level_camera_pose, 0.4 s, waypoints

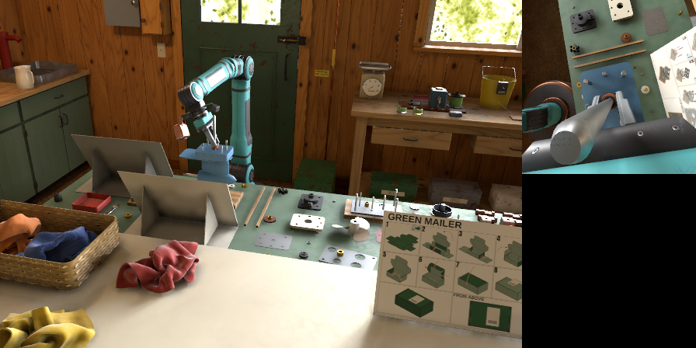R -182 691 1841, 44 89 -11, -22 -1 -98, 26. Base. Camera 967, 1 41 91, 100 -2 0
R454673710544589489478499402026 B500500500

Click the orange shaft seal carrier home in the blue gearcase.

R454677710544589489478499402016
